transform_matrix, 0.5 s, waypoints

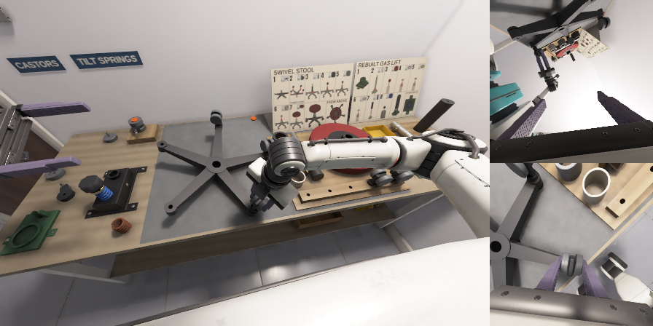R 374 -115 74, 16 9 -98, -83 -52 -18, 46. L 492 285 332, 0 -100 0, 95 0 31, 128. Base. Head -12 50. Camera 143 -16 560, 63 -13 -76, -21 -98 0
right matrix: 0.530 -0.832 0.163 0.374 -0.848 -0.523 0.088 -0.115 0.012 -0.185 -0.983 0.074; gripper: 0.046
left matrix: 0.314 0.949 -0.004 0.492 -0.002 -0.003 -1.000 0.285 -0.949 0.314 0.000 0.332; gripper: 0.128
base: 0.000 0.000 0.000
head: -0.210 0.873

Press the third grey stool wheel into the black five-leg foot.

right matrix: 0.536 -0.844 0.010 0.386 -0.844 -0.536 0.006 -0.111 0.001 -0.011 -1.000 0.107; gripper: 0.036
left matrix: 0.311 0.950 -0.004 0.494 -0.002 -0.003 -1.000 0.285 -0.950 0.311 0.000 0.331
head: -0.207 0.872
